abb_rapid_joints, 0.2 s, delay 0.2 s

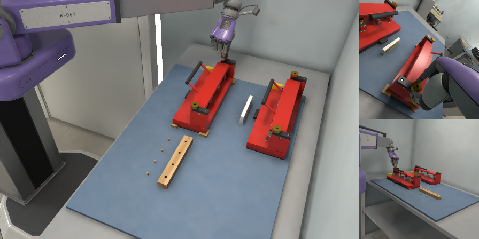R joints -47 87 308 -27 -113 130, 605 468 129, -1 0 -100, 4 -100 0, 5, tips 15 29 122, 15 66 123, 7 33 74, -8 29 68, -17 30 59. Torso joints 668. Base. Camera 943 -554 820, -33 64 -69, 89 46 0
MoveAbsJ [-47.0,87.3,308.2,-27.1,-112.7,129.9], vmax, fine, tool0;
g_MoveTo 5.3;
Set_thumb [15.1,29.4,121.7];
Set_index [15.3,66.4,122.7];
Set_middle [7.0,33.1,74.2];
Set_ring [-7.8,29.2,67.6];
Set_little [-17.2,30.5,59.4];
Set_torso [668.1];
Set_base [0.0,0.0,0.0];

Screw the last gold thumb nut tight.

MoveAbsJ [-48.8,87.1,224.5,-36.3,-88.5,92.8], vmax, fine, tool0;
g_MoveTo 9.0;
Set_thumb [15.3,25.1,121.8];
Set_index [14.9,68.8,122.9];
Set_middle [7.0,33.1,75.2];
Set_ring [-7.8,29.3,68.4];
Set_little [-16.8,30.6,60.2];
Set_base [-0.1,-0.1,0.0];
